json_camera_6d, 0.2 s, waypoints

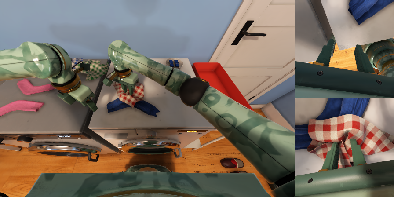R -103 -38 522, -1 59 81, -91 -34 24, 26. L -242 30 410, 1 59 81, 88 37 -29, 44. Base. Head 0 54. Camera 1295, 0 -58 -81
{"right": {"position": [-0.103, -0.038, 0.522], "rotation": [-0.414, 0.733, -0.540, -0.910, -0.338, 0.239], "gripper": 0.026}, "left": {"position": [-0.242, 0.030, 0.410], "rotation": [0.472, -0.716, 0.514, 0.882, 0.374, -0.288], "gripper": 0.044}, "base": [0.000, 0.000, 0.000], "head": [0.000, 0.948]}

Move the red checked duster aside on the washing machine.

{"right": {"position": [-0.103, -0.038, 0.522], "rotation": [-0.414, 0.733, -0.540, -0.910, -0.338, 0.238], "gripper": 0.020}, "left": {"position": [-0.242, 0.031, 0.410], "rotation": [0.472, -0.716, 0.514, 0.882, 0.374, -0.288], "gripper": 0.044}, "base": [0.000, 0.000, 0.000], "head": [0.001, 0.947]}
